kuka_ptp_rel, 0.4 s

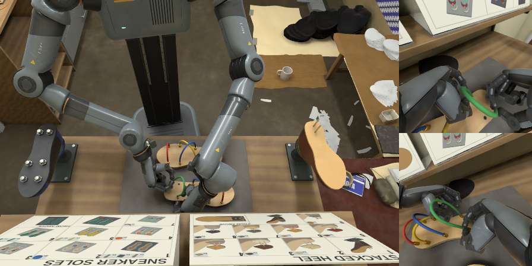R joints 28 41 -73 98 -4 -37 149, 535 0 65, 17 78 -60, 82 -45 -36, 0, tips 17 37 108, 24 52 110, 6 45 64, -14 43 56. L joints 44 24 -50 64 75 -55 11, 601 16 58, -45 -32 -83, -82 51 25, 7, tips 17 -30 107, 25 -63 109, 6 -44 75, -13 -40 66. Torso joints 729. Base. Camera 866 6 998, -47 12 -87, 19 98 3

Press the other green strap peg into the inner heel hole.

R: PTP_REL {A1 -1.62, A2 -11.13, A3 2.36, A4 -2.65, A5 -3.31, A6 -17.88, A7 1.69}
R: GRIP(0.1)
L: PTP_REL {A1 -7.04, A2 7.43, A3 -0.05, A4 19.15, A5 -18.02, A6 2.97, A7 29.50}
SET_torso({t1 1.3})
